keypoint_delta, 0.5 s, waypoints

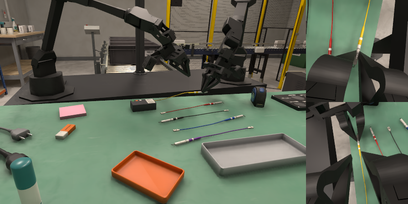R 126 172 723, 57 80 16, 27 0 -96, 20. L 205 239 737, -43 89 -13, -19 5 98, 5. Camera 275, 1 37 93, 100 -2 0

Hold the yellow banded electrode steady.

R519514501496503505499503496 L499470502504501497501501507
